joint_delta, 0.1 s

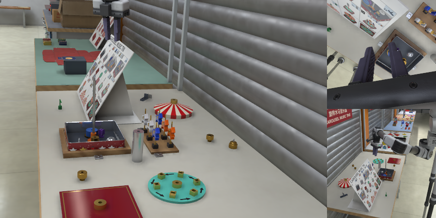R joints -59 110 79 111 75 94 77, 699 20 316, 9 11 -99, 76 -65 0, 24. Torso joints 678. Base. Camera 467 -1284 509, 30 90 -31, 95 -29 7

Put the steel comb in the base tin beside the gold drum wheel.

R500500501499500500501500 B510530500
